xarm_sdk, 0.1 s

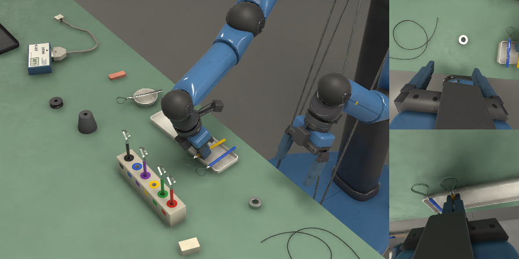R 576 20 23, -37 -3 -93, 10 -99 0, 7. L 464 248 97, 39 0 -92, 0 -100 0, 94. Camera 1256 1006 1227, -40 -61 -68, -83 55 0
right.set_servo_cartesian([575.8, 19.6, 23.2, -179.7, 21.9, 6.0])
right.set_gripper_position(59)
left.set_servo_cartesian([464.1, 248.3, 96.5, -180.0, -23.1, 0.1])
left.set_gripper_position(850)

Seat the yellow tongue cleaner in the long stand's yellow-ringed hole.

right.set_servo_cartesian([577.0, 19.8, 31.0, -179.6, 19.8, 6.1])
right.set_gripper_position(0)
